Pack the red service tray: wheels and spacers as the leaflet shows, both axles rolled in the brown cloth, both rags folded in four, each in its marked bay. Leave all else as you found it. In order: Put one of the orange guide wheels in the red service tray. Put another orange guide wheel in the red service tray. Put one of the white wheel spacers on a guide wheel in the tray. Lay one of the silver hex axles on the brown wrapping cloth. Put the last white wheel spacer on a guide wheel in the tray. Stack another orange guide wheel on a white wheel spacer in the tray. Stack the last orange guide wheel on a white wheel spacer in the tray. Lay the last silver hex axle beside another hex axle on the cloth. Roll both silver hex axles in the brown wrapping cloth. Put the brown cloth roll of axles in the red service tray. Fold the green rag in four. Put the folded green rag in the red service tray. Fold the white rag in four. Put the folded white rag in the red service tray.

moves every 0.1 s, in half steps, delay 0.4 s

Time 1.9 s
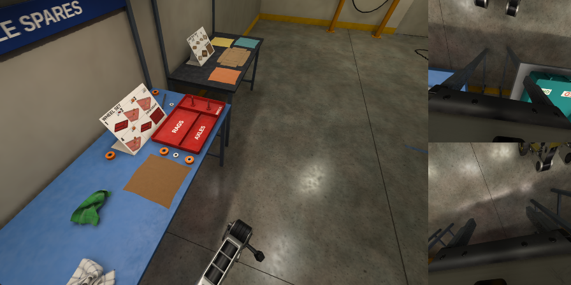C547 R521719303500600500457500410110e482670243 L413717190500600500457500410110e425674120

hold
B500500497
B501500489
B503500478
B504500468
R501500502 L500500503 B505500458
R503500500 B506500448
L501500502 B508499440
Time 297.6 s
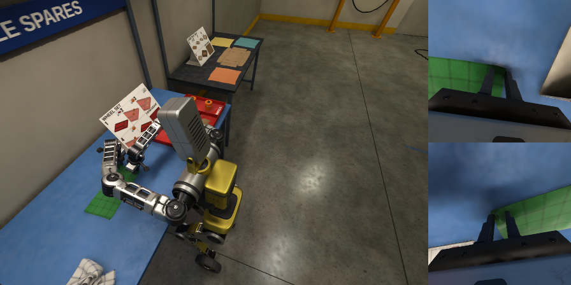C547 R381750419472595510465500406024e437685472 L354751429484599506535500594024e391687360

R500504500500500497497 L499504498500500500497
L499506498
R500506500500500500497 L500506500499500498497
hold
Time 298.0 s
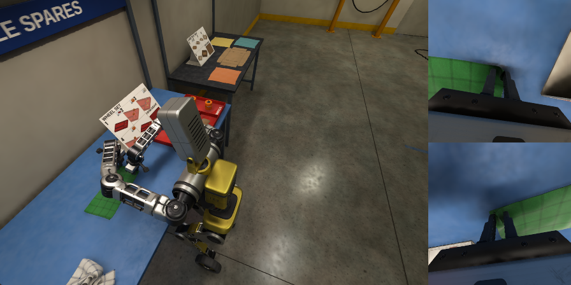C547 R381750418471595510466499406018e436685471 L354751427484598506535500594018e391687358

R500504500500500500497 L498506501500500500497
hold
R501504502502500499497 L500506500500500500497
hold
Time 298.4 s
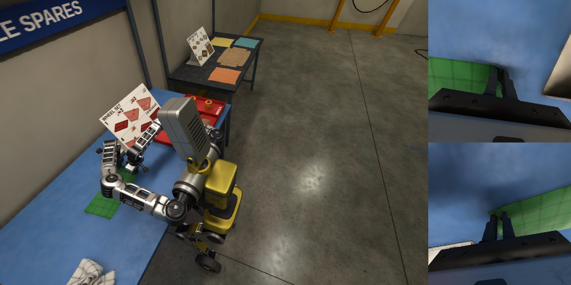C547 R381750417471595510465499406012e436685471 L354751427484599506535500594012e391687358

hold
hold
hold
R503502508492500496516 L500506500500500500496
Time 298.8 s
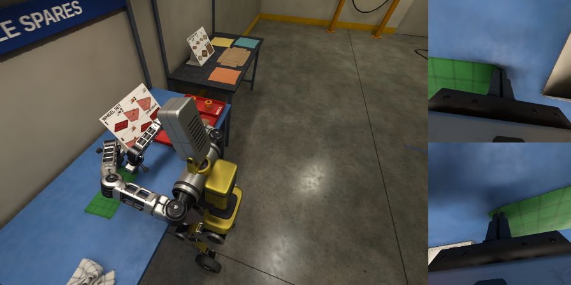C547 R381750417471595510465500406003e436685471 L354751427484598506535500594003e391687358

R505500514486500495500
R505500509490500497500
R502500503 L500506500499500498508
hold
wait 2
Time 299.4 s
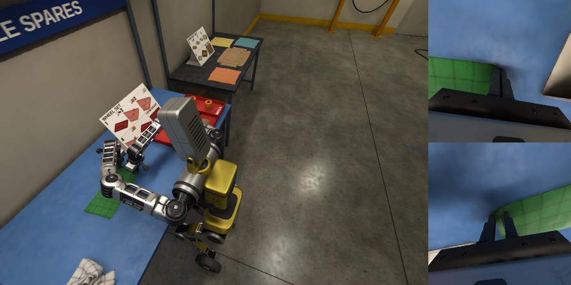C547 R382750419473596505465495406019e438686474 L354751427484598506535500594002e391687358

hold
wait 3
R497502500
hold
R500502500
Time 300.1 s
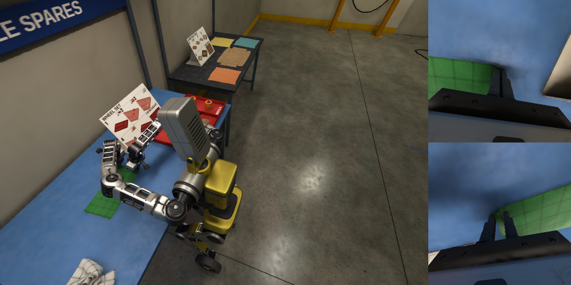C547 R382750419473596504465495406019e438686475 L354751427484599506535500594003e391687359

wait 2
R498502501
R498504501
R500506500
R500506500
hold
R500508500
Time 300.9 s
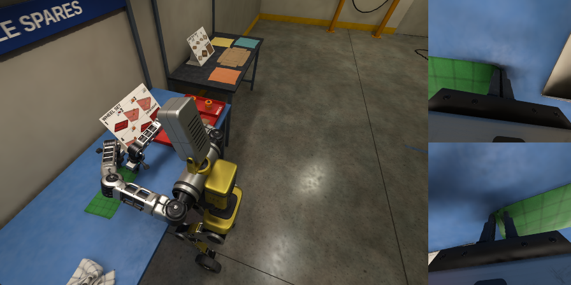C547 R382750419473596504465494406019e438686475 L354751427484599506535500594003e391687359

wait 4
R500506500499500498497
R499506498499500498496
R498506497
R498506494500500500497
hold
R499506496500500500497
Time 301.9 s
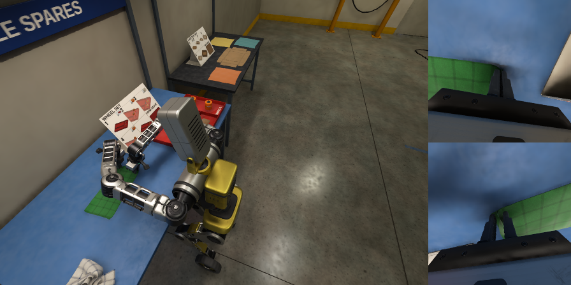C547 R382750419474596504465494406015e438686475 L354751427484599506535500594003e391687359

R499506496
R500508497499500498497
R499506498
hold
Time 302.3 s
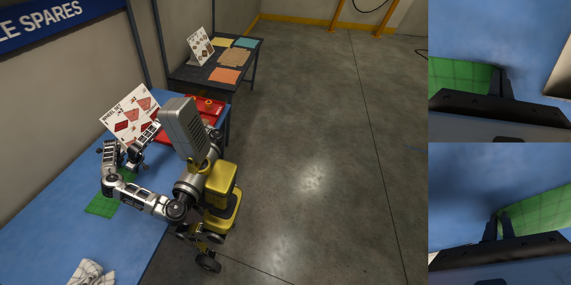C547 R381750418473596504465494407008e438686474 L354751427484599506535500594003e391687359

hold
hold
R500506500500498500496
hold
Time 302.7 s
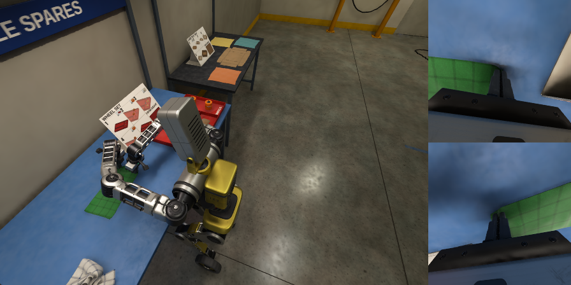C547 R381750418474596504465494407003e437687474 L354751427484599506535500594003e391687359

hold
R501506502499500496531 L500506500500500497490
R502506503498500491500
R504506505499500486500 L500506500499500496500
R505506506498500484500 L500506500497500492500
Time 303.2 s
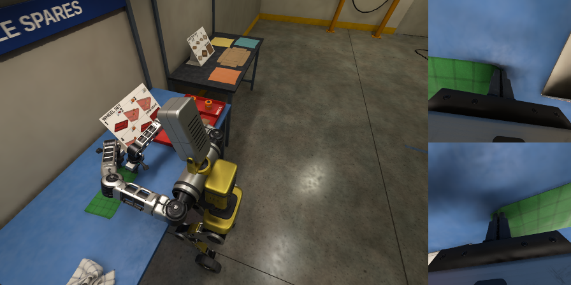C547 R381750418473596503466494406003e438687474 L354751427484599506535500594003e391687359

R505504506497500482500 L500506500497500492500
R505504506497500482500 L500504500497500492500
R504504502495498484500 L500504500497500492500
R504504502495498484500 L500504500500500493500
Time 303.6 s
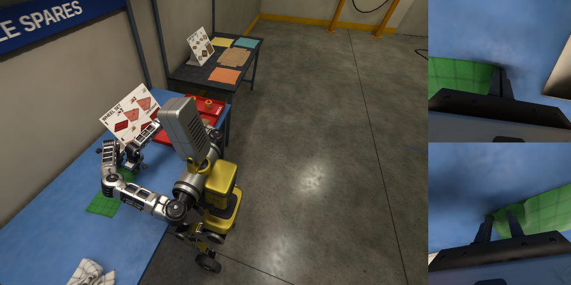C547 R382751419480598503465496406033e437687473 L354751427487599505534500594002e391687359

R503504500497500487500 L500504500498500494500
R503502500498500491500
L500504500499500498500
R500502500499500498500
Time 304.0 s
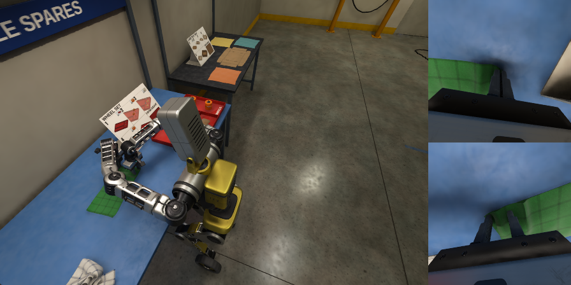C547 R382751420492600499465497406033e436689472 L354751427492600503534500594002e392689362

hold
hold
hold
R500504500502500499500
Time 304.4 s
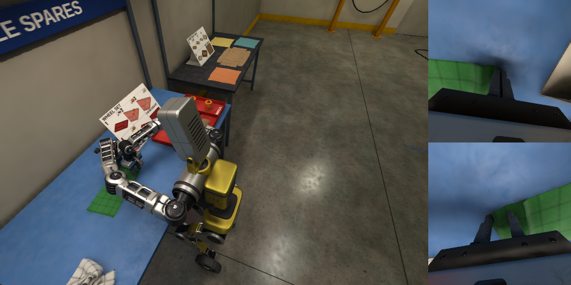C547 R383751420498600498465497406034e435690471 L354751427494600503534500594002e393689363

R501506502503500498500
hold
R500506500
hold
R500508500
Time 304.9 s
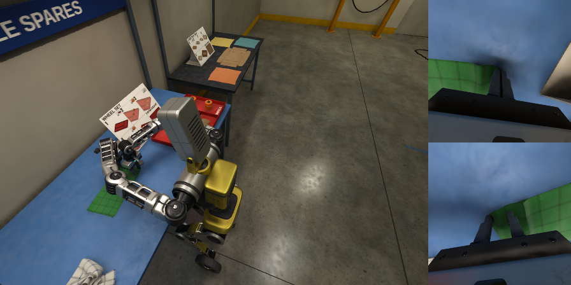C547 R383751420499600498465498406034e435690471 L354751427494600503534500594002e393689363

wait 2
R500506500502500499497
R499506498
R498508494500498500497
R497508492
R497506492500500500497
R497506492
